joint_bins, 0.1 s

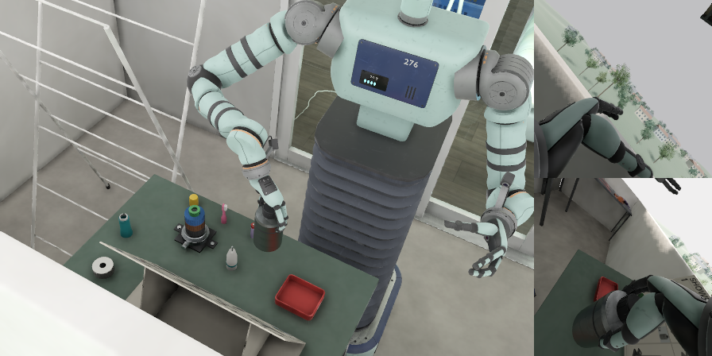R joints 30 50 -36 119 84 -78 16, 396 -139 173, 0 -1 -100, 49 87 -1, 65, tips 12 0 105, 20 77 106, 5 78 105. L joints 5 20 11 131 45 -44 101, 475 261 406, 64 -75 14, -76 -65 -1, 81, tips 13 10 103, 18 -89 104, 3 -89 105. Torso joints 346. Base. Camera 1198 174 1188, -64 -27 -72, -44 90 6

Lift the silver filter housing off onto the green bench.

121 123 126 123 114 135 128 156 128 128 128 128 128 128 128 128 128 128 128 128 128 128 128 128 255 128 128 128 128 128 128 128 128 128 128 128 128 128
